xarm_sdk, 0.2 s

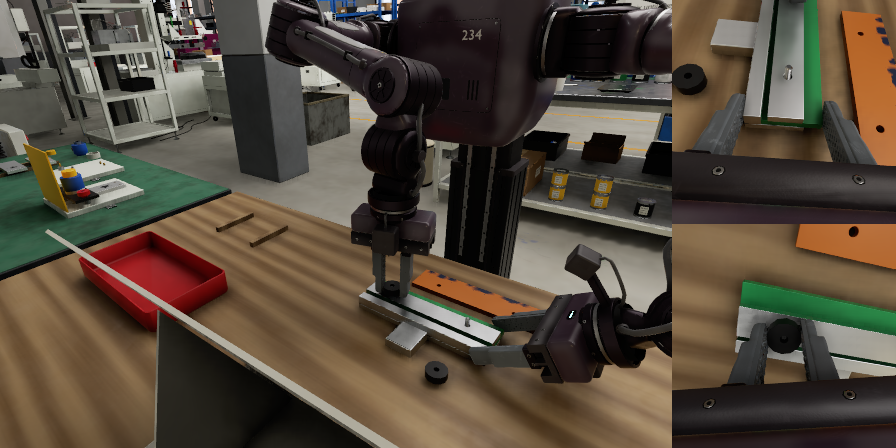R 468 88 890, 0 0 -100, -28 96 0, 27. L 470 244 870, 0 -85 -53, -100 0 0, 63. Base. Camera 894 366 1240, -67 -60 -43, -65 76 -5
right.set_servo_cartesian([468.3, 87.7, 889.8, -179.9, 0.0, -163.5])
right.set_gripper_position(207)
left.set_servo_cartesian([470.5, 243.6, 870.3, -179.9, -58.2, -90.2])
left.set_gripper_position(488)
base.move(0.0, 0.0, 0.0)

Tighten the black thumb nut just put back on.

right.set_servo_cartesian([468.1, 87.2, 889.9, -179.8, -0.1, -179.0])
right.set_gripper_position(323)
left.set_servo_cartesian([470.0, 243.2, 870.3, -179.9, -58.2, -90.4])
left.set_gripper_position(370)
base.move(0.1, 0.0, 0.0)
